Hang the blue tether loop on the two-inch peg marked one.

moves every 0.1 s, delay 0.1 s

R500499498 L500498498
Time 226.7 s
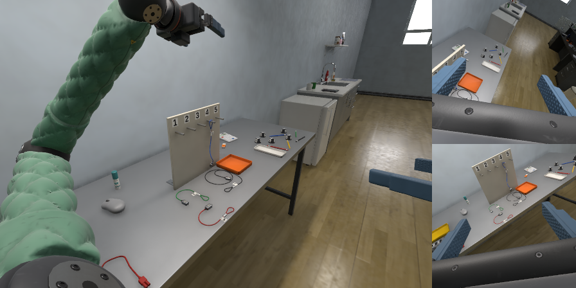C524 R572542321461524589592506539110e657625224 L493492415549527583587483454110e380567380

L499500501499499500500
L497504506497498500500
L495510515494495500500
L493515525492492501500
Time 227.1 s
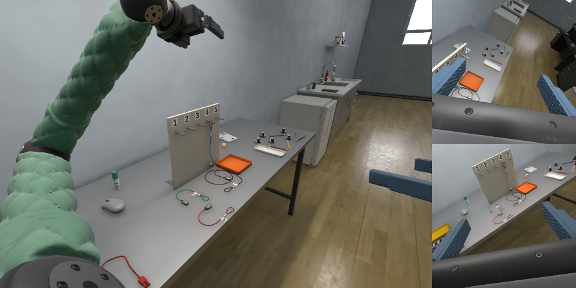C524 R572543322461525589592506539110e657625224 L492494419546531583589480458110e380567380

L491519531489490501500
L489522533488489501500
L488522533489488501500e474454478
L489520529490488502500e469438469
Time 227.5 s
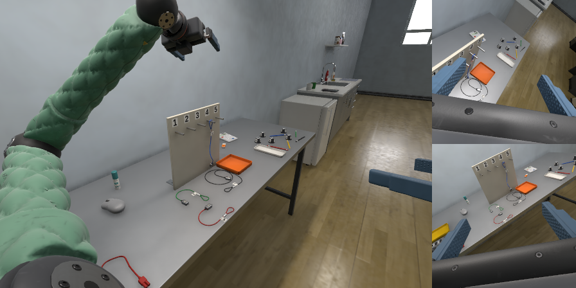C524 R572543321461525589592506539110e657625224 L488504434532546583594477477110e373556374

L488517524491489502500e478441473
L489520527491488502500
L489522531491486502500
L490524533491485502500
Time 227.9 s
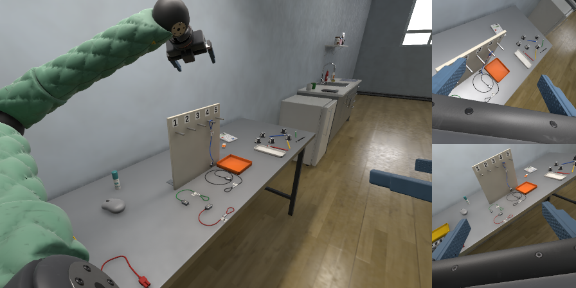C524 R572543322461525589592506539110e658625224 L484513447515557581597478498110e368534365

L491523533491484503494
L492522531492483503500
L494521529494483503483
L497523529495483504500
